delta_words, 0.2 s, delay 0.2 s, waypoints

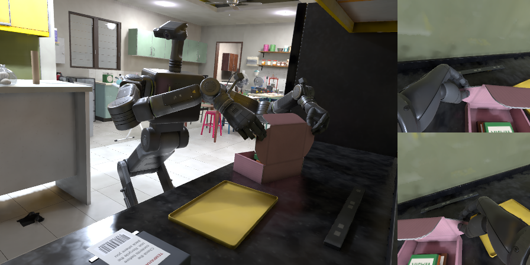R 217 192 852, 67 71 21, 30 0 -95, 3, tips 15 36 124, 24 54 126, 7 54 126, -10 41 66, -22 39 59. L 457 192 1013, -44 71 -54, -78 0 63, 1, tips 15 -38 125, 24 -52 125, 7 -55 126, -10 -40 66, -21 -39 60. Base. Camera 371, 2 23 97, 100 -8 0

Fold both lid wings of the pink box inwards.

R left 2 away 5 tipaway 1 cw 10 tipright 3 close 3t503523491i497489495m498487493r500500497l501500498 L left 4 away 4 tipnear 2 ccw 10 tipleft 1 close 1t503475489i497512495m499511493r500500495l500499496 B500499500
